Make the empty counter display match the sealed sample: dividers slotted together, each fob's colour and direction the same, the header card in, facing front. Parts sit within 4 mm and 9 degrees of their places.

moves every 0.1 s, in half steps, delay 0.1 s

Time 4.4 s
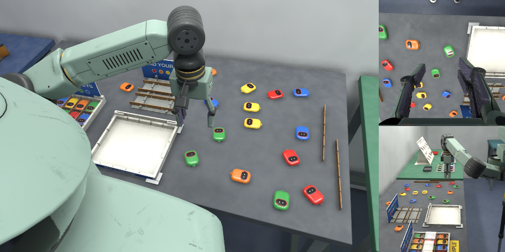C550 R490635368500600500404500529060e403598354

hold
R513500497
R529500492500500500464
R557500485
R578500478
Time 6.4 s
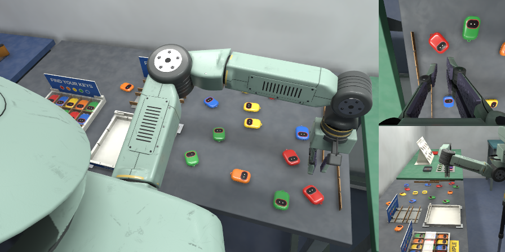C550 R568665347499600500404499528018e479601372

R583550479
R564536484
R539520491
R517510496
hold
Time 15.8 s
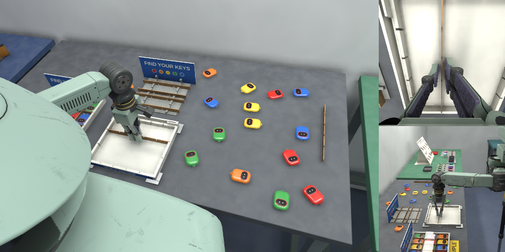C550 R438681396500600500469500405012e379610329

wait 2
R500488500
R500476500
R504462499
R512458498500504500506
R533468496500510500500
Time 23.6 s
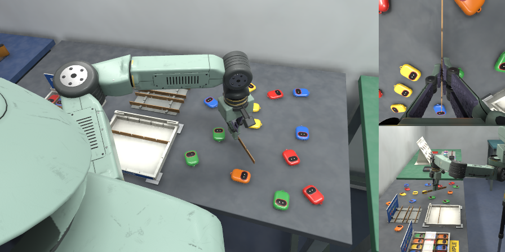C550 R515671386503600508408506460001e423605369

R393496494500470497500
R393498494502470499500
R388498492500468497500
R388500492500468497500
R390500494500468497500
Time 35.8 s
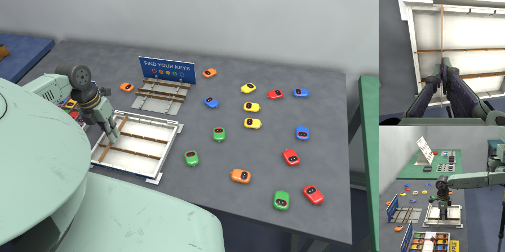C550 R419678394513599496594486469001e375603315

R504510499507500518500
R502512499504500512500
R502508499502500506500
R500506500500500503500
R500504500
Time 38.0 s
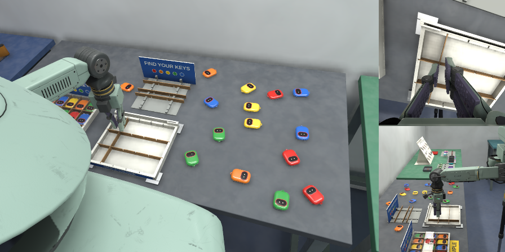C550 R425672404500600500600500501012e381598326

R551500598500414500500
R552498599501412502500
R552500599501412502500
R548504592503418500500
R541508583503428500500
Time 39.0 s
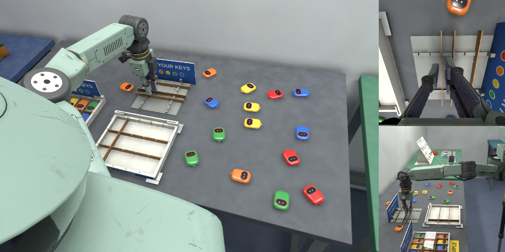C550 R446674445500600499532500595012e411602362

hold
hold
R509502498
R518502493
R530506489
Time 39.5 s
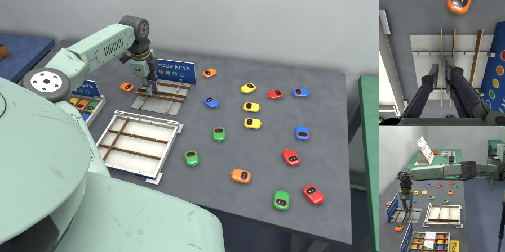C550 R447674444500600500532500595012e411602362

R536512487
R528522490
R513526494
R506524498
R503516500500500500488
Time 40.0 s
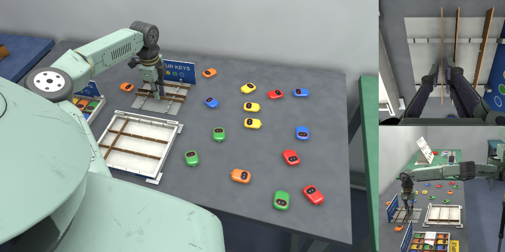C550 R453679442500600500532500595012e412603363

hold
R498504501
hold
hold
hold
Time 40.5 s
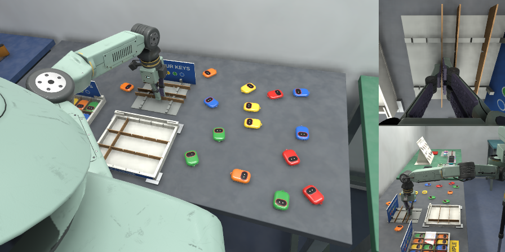C550 R453681442500600500532500595001e412604363

hold
R500488500
R500476500
R500468500
R500470500
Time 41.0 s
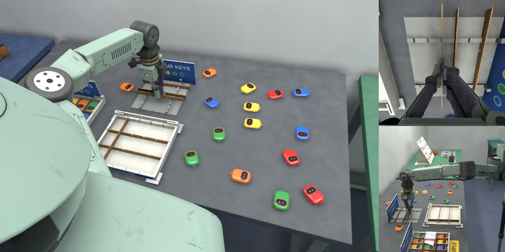C550 R453677442500600500532500595001e412602363

R500480500
hold
hold
hold
R491498492500510500500
R479494481499522498500
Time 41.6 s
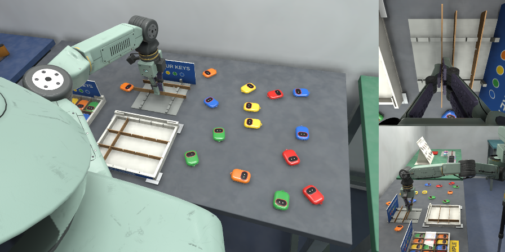C550 R453674442500600500532500595001e412601362

R460486463499538496500
R447480447498554494500
R439478431499568493500
R439476421501576492500
R447478415500578490500
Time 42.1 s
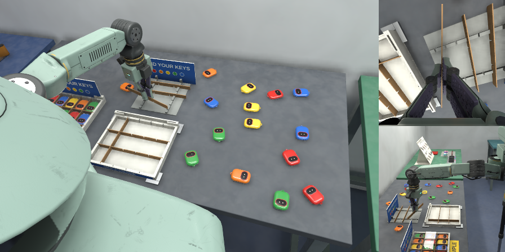C550 R443670431503600500566498575001e399598351

R456480410500578490500
R463488404501580492500
R472498402502580490500
R483514403504576489500e446536423
R491528407504568489500e452544428
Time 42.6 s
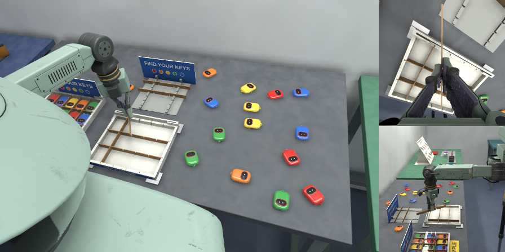C550 R432666407510599498599490513001e382599329

R495538424504556492500
R500540449502540496500
R500532474500522497500
R500520490
R499508498
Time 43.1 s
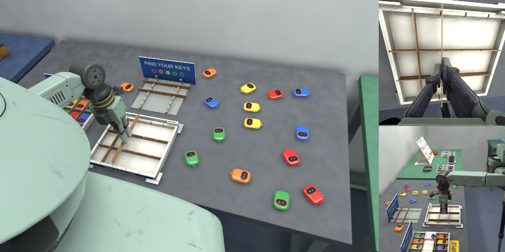C550 R431675391515599496594485470001e374608316

hold
hold
hold
R498504501500502500500
R497506503
R497506503
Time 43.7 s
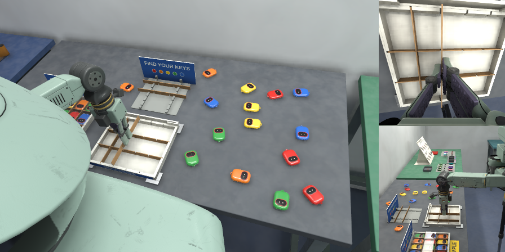C550 R430676390515599495594484469001e374609316

hold
R497502500
R497502500
R496502501
hold
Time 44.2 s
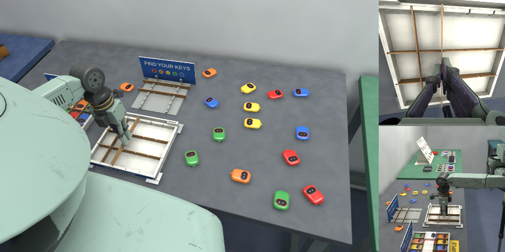C550 R430677391515599495594484469001e373610316

R498502501
R502504499
hold
hold
hold
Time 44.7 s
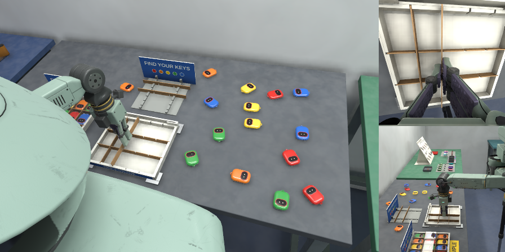C550 R430678391515599495594484469001e373610316

R503502500503500507500
R503504500504500515500
R504508499505502519500
R504510499507502518500
R504512499506500513500
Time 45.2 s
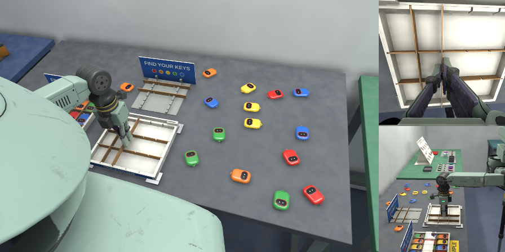C550 R430678391506600498595493468001e375607318

R502510499502500506500
R500508500
R500504500
hold
hold
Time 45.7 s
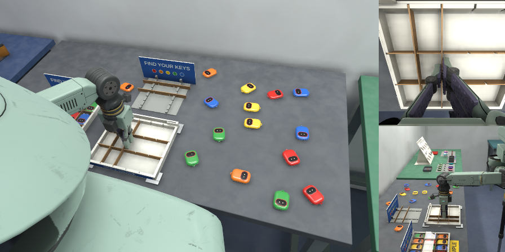C550 R430680390500600500595500468001e376605320

R500502500500500500514
R500502500500500500506
hold
hold
hold
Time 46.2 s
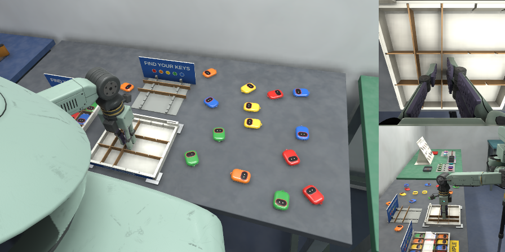C550 R430681390500600500595500468020e376605320

hold
hold
hold
hold
hold
R500490500
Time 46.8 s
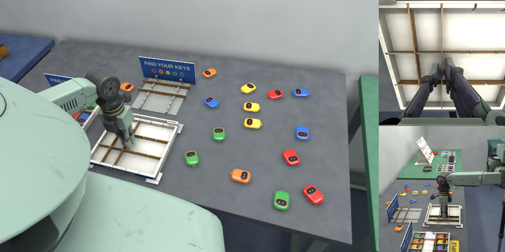C550 R430681390500600500595500468012e376605320

R500478500
R503464503500502500500
R505458509500506500500
R514468524500520500500
R525484544500538500500
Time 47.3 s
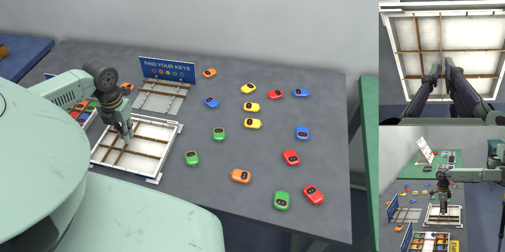C550 R431673392500600500594500465012e377602319

R541496567500556500500
R549498583500568500500
R553500588501572502500
R554500590501574502500
R554502590501574502500
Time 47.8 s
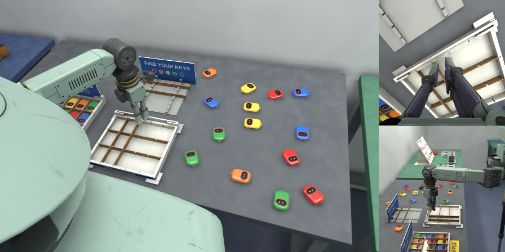C550 R443672411500600500561500420012e385606338

R554502590500574500500
R554500593502574499500
R554500593503574500500
R551504585503570500500
R546508576503564500500
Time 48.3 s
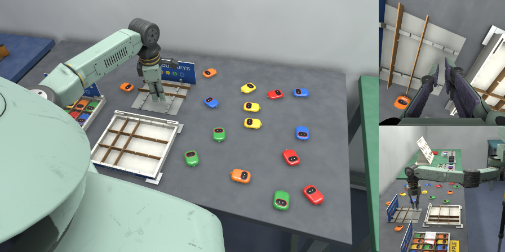C550 R457672435500600499498499400012e403612359

R531512555503546500500
R519512533503528500500
R508508517503512500500
R501504507503504500500
R498500501
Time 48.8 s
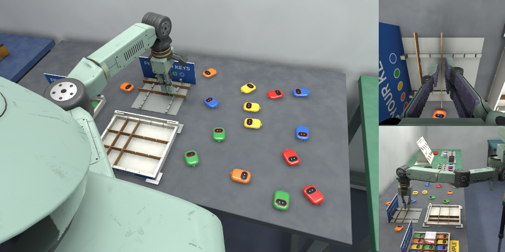C550 R463674445500600499468500405012e416615368

hold
hold
hold
R491500502
R481502505
R468506511500498500500
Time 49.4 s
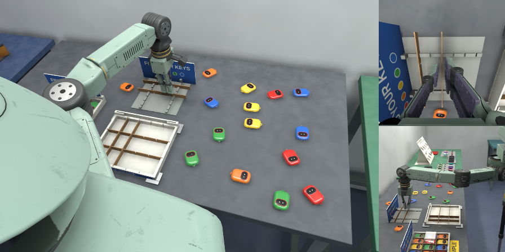C550 R463674445500600500468500405012e416615368

R462512513
R470520511
R484526505
R494524502
R498516501500500500488
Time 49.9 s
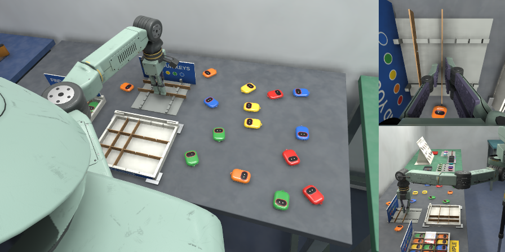C550 R455678448500600500469500405012e414617367

R500508500
R500504500
hold
hold
hold
